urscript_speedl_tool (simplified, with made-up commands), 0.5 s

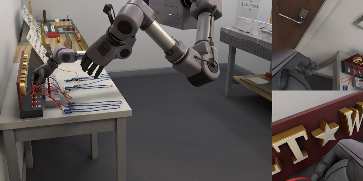R -516 577 1666, -15 72 -67, -88 21 42, 0, tips 16 38 124, 21 53 124, 5 44 65, -12 42 58, -28 39 53. L -128 280 1135, -9 46 88, 76 -55 36, 96, tips 15 12 123, 26 -105 124, 5 -106 125, -16 -106 122, -40 -102 103. Base. Camera 648, 0 34 94, 100 0 0

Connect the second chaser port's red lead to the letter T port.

right: speedl(in_tool([0.022, 0.004, -0.044, 0.01, -0.01, -0.02]), a=5)
right: rq_move(231)
right: set_thumb([-0.002, -0.030, 0.003])
right: set_index([0.002, 0.029, 0.005])
right: set_middle([0.000, -0.003, 0.017])
right: set_ring([0.000, -0.005, 0.017])
right: set_little([0.000, -0.002, 0.015])
left: speedl(in_tool([0.000, 0.000, 0.000, 0.00, 0.00, 0.00]), a=5)
left: rq_move(0)
left: set_thumb([0.000, 0.000, 0.000])
left: set_index([0.000, 0.000, 0.000])
left: set_middle([0.000, 0.000, 0.000])
left: set_ring([0.000, 0.000, 0.000])
left: set_little([0.000, 0.000, 0.000])
set_base([0.000, 0.000, 0.000])
